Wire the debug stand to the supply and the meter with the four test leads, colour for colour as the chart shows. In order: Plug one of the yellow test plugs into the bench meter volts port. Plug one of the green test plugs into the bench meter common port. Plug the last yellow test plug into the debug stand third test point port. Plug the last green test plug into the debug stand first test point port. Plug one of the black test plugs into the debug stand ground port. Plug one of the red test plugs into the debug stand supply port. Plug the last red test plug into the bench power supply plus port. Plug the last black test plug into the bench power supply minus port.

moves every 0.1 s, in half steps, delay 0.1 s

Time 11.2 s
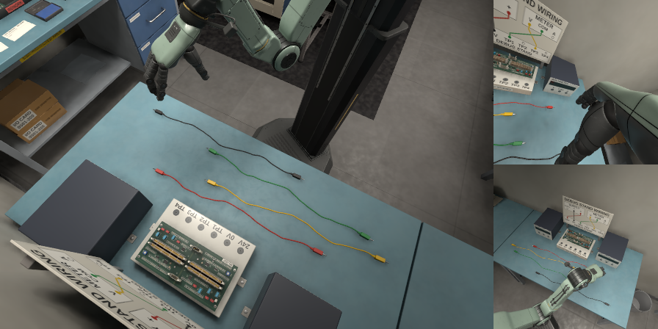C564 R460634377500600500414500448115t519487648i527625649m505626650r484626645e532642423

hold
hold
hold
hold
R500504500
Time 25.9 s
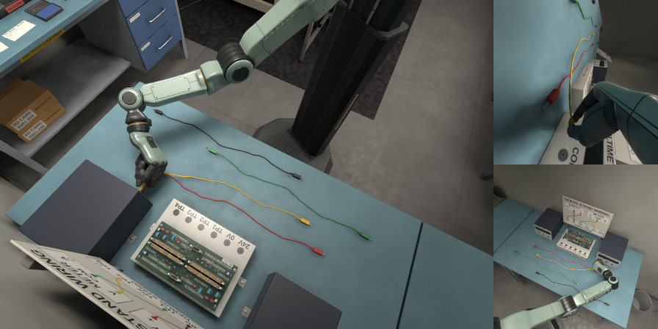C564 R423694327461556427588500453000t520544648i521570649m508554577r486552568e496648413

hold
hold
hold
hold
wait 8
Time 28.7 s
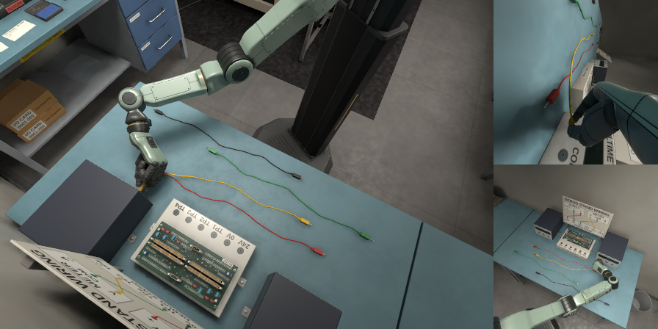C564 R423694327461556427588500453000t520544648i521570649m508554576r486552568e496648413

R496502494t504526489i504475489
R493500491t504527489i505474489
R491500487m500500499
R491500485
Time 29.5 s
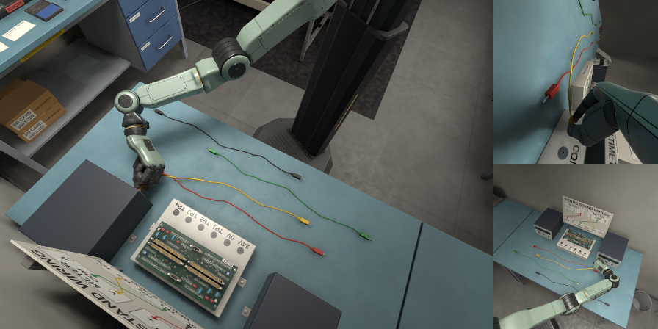C564 R422694324462556427589500454000t521545648i522569649m509554576r486552568e492642411

hold
hold
R495502492
R498500498
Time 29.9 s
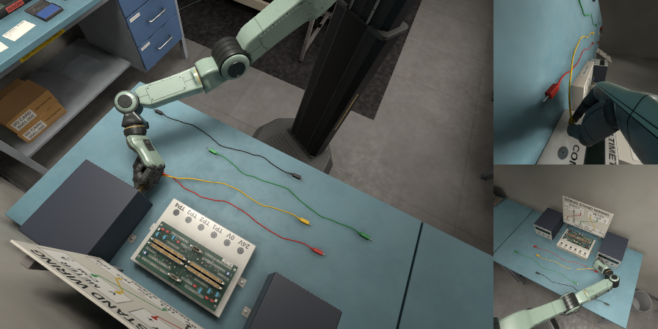C564 R422694324462556427589500454000t521545648i522570649m509554576r486552568e492642411

R500500500
R502500502t501520492i503480492
Rt501507498i501493498
R500500502t501500500i500501500
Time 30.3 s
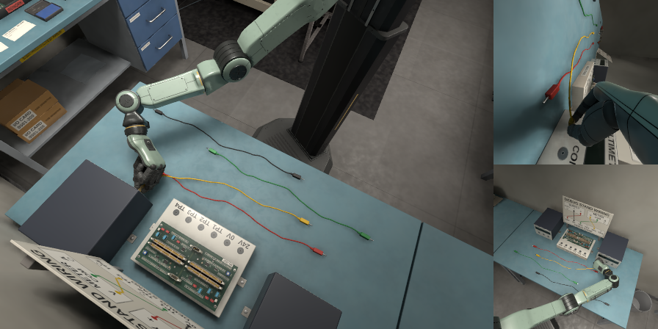C564 R422694324461556427589500454000t520544648i522570649m509554576r486552568e494644412

Rt501500500
Rt501500500i500501500
Rt501500500
Rt501497500i500502500
Rt501496499i500503499
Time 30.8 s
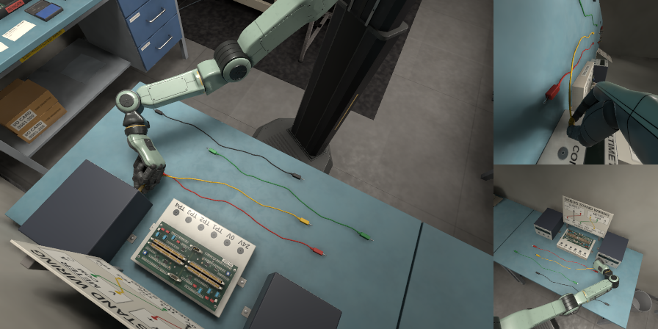C564 R422694325461556427589500454002t521542648i521572650m509554576r486552568e494645412

Rt500497499
Rt499497500i499502500m500500502r500499503
Rt499497501m500498508r500498507
R502496504t499497501m499499510r500497508
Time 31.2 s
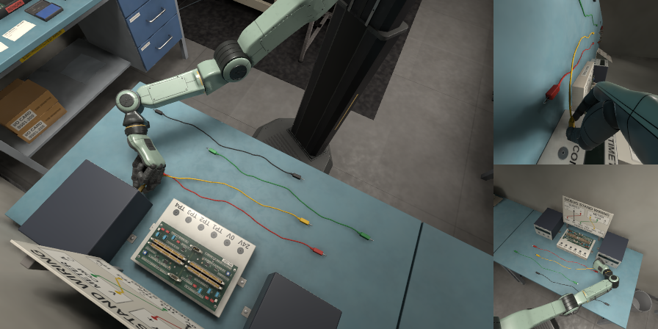C564 R422694325461556427589500454007t521538648i521576649m509554577r486551569e494645412

R507492509i500501501r500498507
R512486519500502500500m500500506r500499505
R516480527500504500500m500500503
R522482526500510500500m500500503r500500502
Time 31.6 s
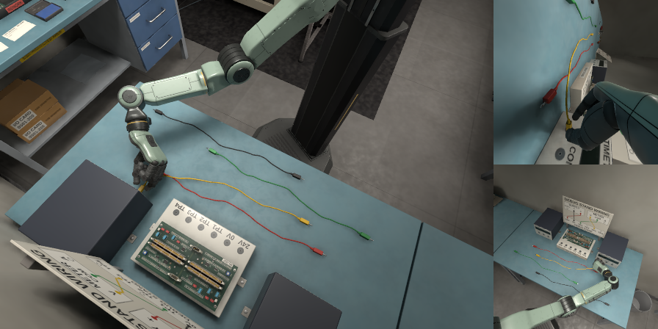C564 R424691329460556427588501452010t520536648i521577650m508552588r486548579e498652415

R528488520500514500500
R529492516498516500500
R533494515498520500500
R538494517500526500500
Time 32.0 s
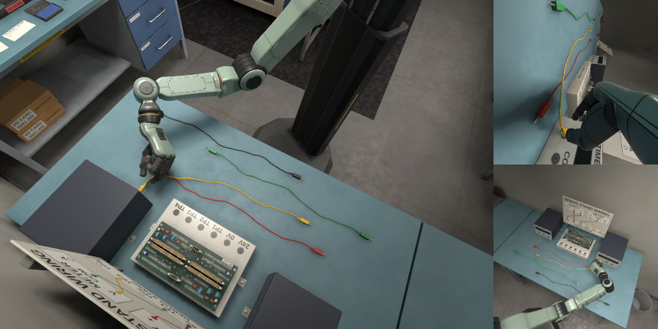C564 R431689333451556433581501441010t520536649i521577650m508552589r486548579e511664420

R542494517500528500500
R546494516498530500500
R550496518498534500500
R554496518498536502500
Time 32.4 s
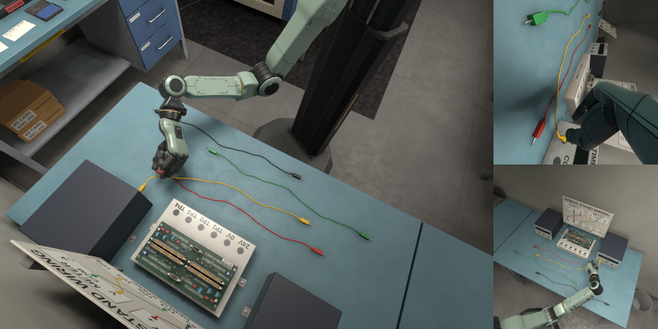C564 R440688338436556447564500423010t520536649i521577650m508552589r486548579e529676425

R556494517500538502500
R556496517500538500500
R554496518498536500500
R554498518498536502500
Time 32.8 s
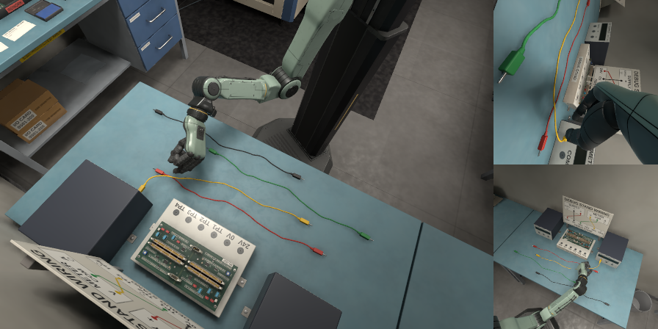C564 R450687342425556465543500410010t520536649i521577650m508552589r486548579e543682429

R553498516500538502500
R553498516500538502500
R551498514500536502500
R549500516500536500500
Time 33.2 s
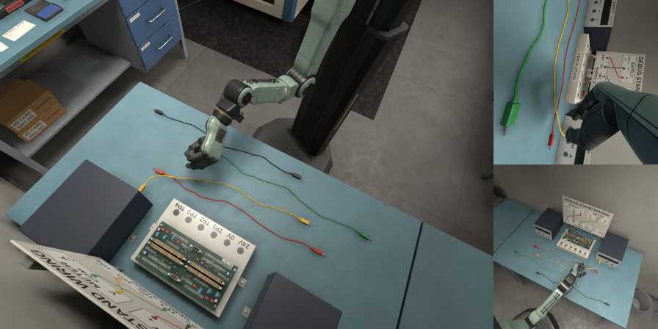C564 R463686347417555490512501401010t520536649i521577650m508552589r486548579e561687436

R549500516500536500500
R548502516500536502500
R548506516500536500500
R548508518500536500500
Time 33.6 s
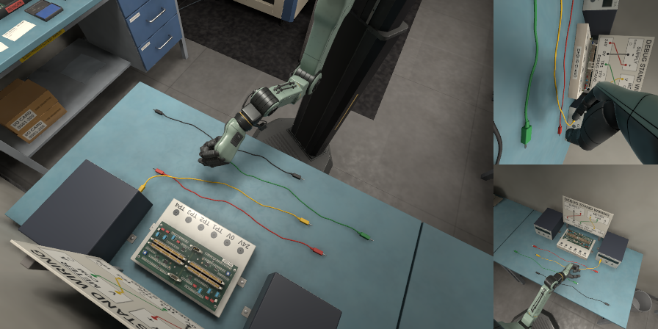C564 R472686352417555510488500401010t520536649i521577650m508552589r486548579e566687439

R546514520502538500500
R540520519502538500500
R531524515500538500500
R521526512500532500500
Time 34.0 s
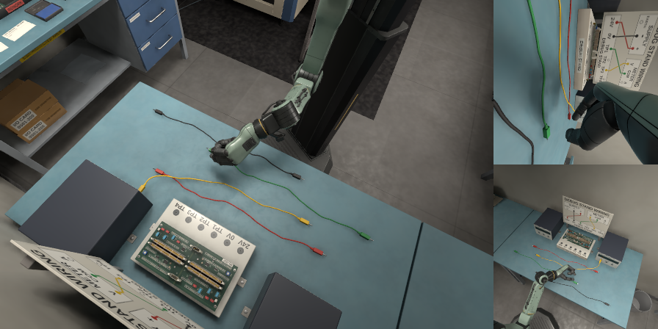C564 R482690357423555533461500408010t520536649i521577650m508552589r486548579e568687440

R509528509502522500500
R500524506502512500500
R498516504
R498508502500502500500
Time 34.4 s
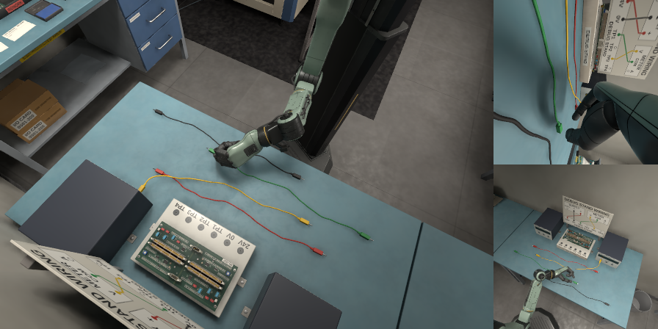C564 R484695359428554543448500414010t520536649i521577650m508552589r486548579e568687438

hold
hold
hold
R494504504500498500500
R489512509
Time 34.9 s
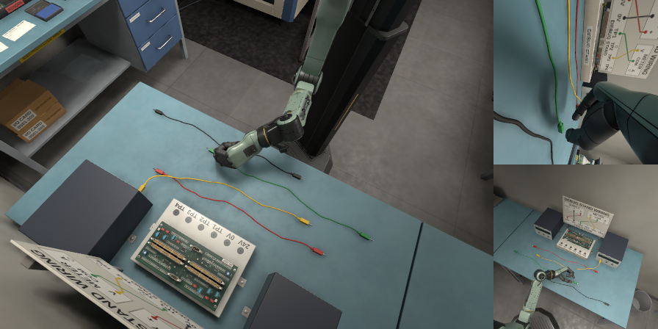C564 R484696359428554544448500415010t520536649i521577650m508552589r486548579e568687438

R483522511500496498500
R479526512
R481526512500498500500
R489522507
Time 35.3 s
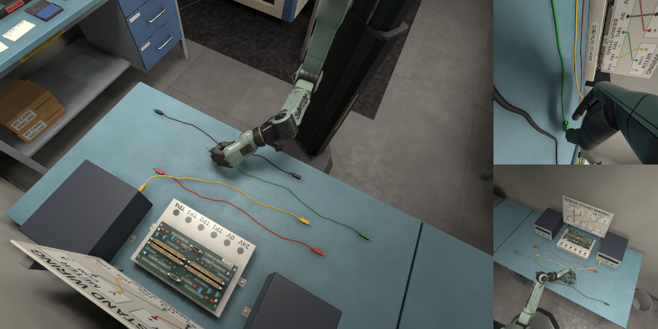C564 R480700361428555542449500414010t520536649i521577650m508552589r486548579e568687440

R492516505
R496510504
R498506502
hold
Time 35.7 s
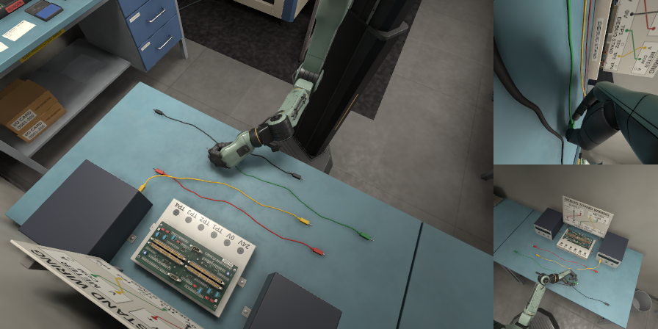C564 R479703363427554542450500413010t520536648i521577650m508552589r486548579e569687442

Rt500499500
Rt500503500i501497500
Rt500504500i501495500
Rt500504500
Rt500504500i501494500
Rt500504500i501493499
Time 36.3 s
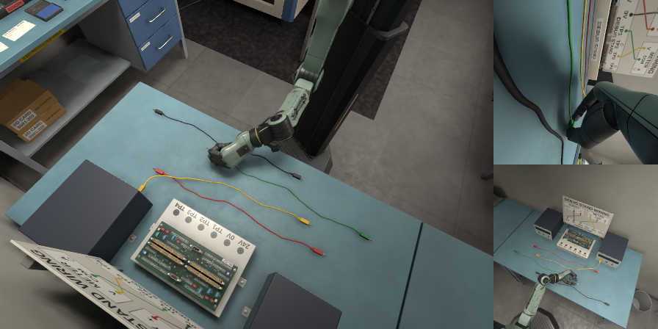C564 R478703362427554541450499413006t520539649i521575651m508552589r486548579e569687442

Rt500504500i501492499
Rt500504500i501492499
Rt500501500i501492499
Rt500503499i501493498
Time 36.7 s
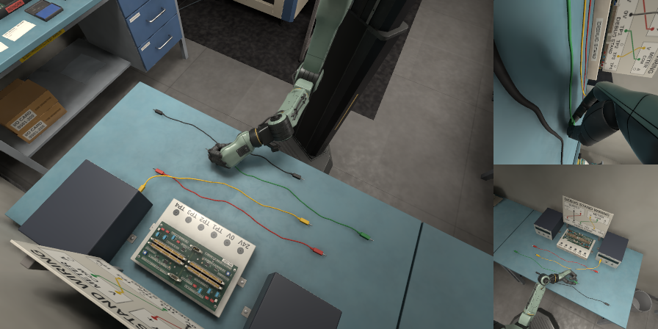C564 R478703362427554541450499413000t520543649i521572651m508552589r486548579e569687442

Rt501508497i502489496m500500497r500500497
Rt501513496i503485495m500500496r500500496
hold
Ri503485495m500500496r500500497
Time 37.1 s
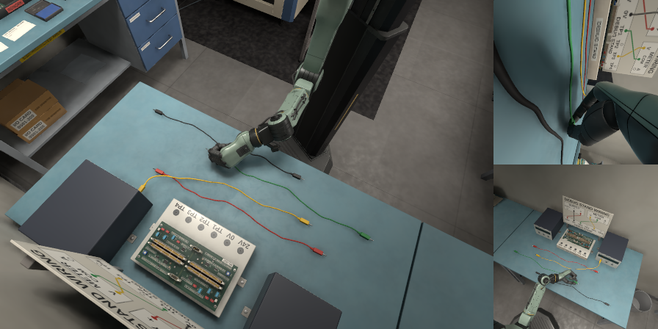C564 R478703362427554541450499413000t520544648i521571651m508552587r486548577e569687442

R500502502m500500496r500500497
R500494502m500500496r500500497
R500484502i502485495m500500496r500501497
R500472502t501510497i501487496m500500496r500501497
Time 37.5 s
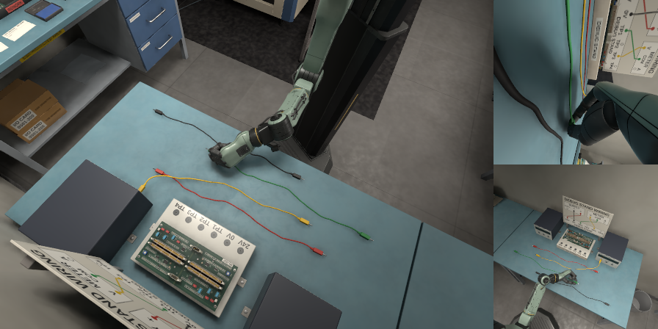C564 R478702363427555542450500413000t520544648i522570651m508553582r487548573e569687442

R500468500t501506498i500491497r500501497
R500472500t501505499i501493498m500501497r500501498
R500482500m500501499r500502499
R500490500r500501500
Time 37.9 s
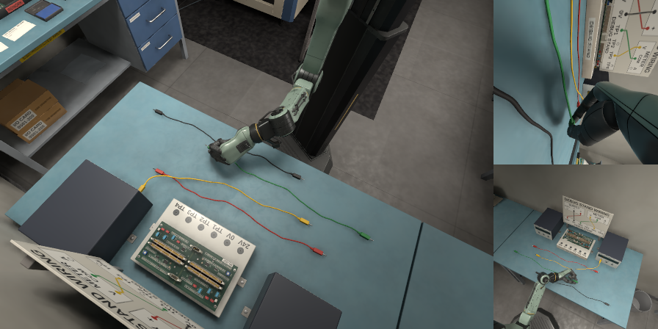C564 R478696363427555542450500413000t519543649i521570651m508553577r486550569e568687440

Rm500500501
hold
hold
R492498505500498500500
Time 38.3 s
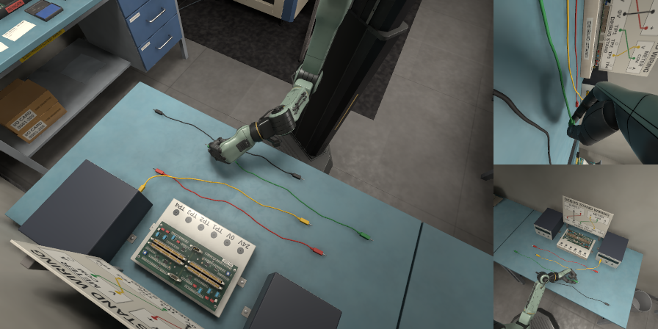C564 R478695363428555542450500413000t519543649i521570651m508554578r486551569e568687440

R483496509500494500500
R466496521502486500500
R452494528502476500500
R447492535502472502500t502508498i501492498
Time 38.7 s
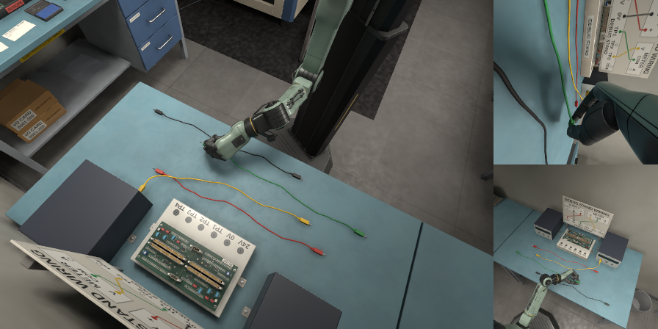C564 R473694366425555537457501410000t519543649i521570651m508554578r486551569e568687441

R445492537502470502500t502509497i501491497m500500499r500500499
R445492535502470502500t502510497i501490497
R447492533500472502500t502511496i502488496m500500498r500501498
R448494530500474502500t502513496i502487496
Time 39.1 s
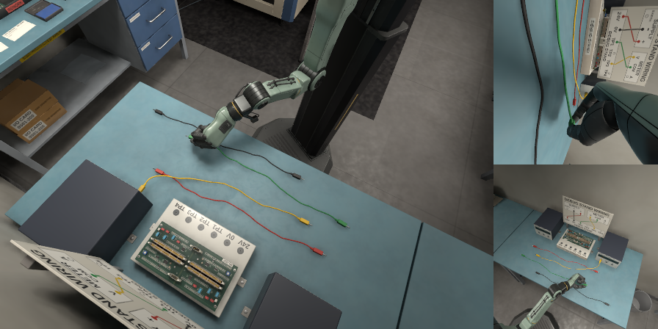C564 R460693372418553520478503402000t520543649i521570651m508554577r486551569e571687445

R446494531502474502500
R446494531502474500500
R444492529502474500500
R436492527504470502500
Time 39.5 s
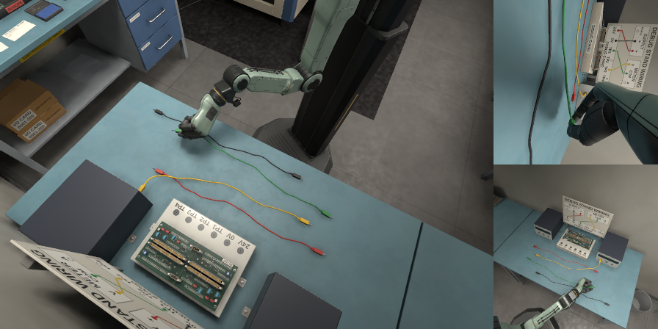C564 R447691379415553501501504400000t520544648i521570651m508554576r486552567e565687442

R426490526504466502500
R421492517502466500500
R418494503502464500500
R428496480504464502500
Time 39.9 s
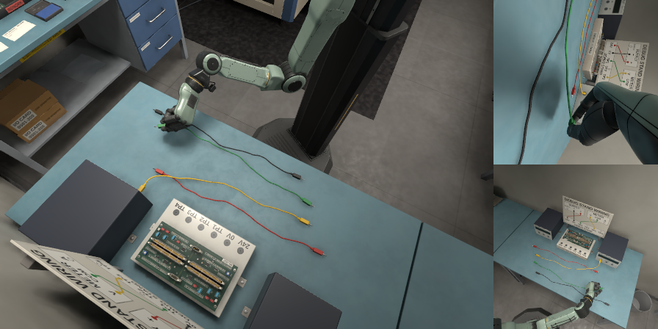C564 R429689382417552480527506404000t520544648i521570651m508554576r486552567e544684439

R442496457504464502500
R463500437502464500500
R482504425502464500500
R492506422504464500500
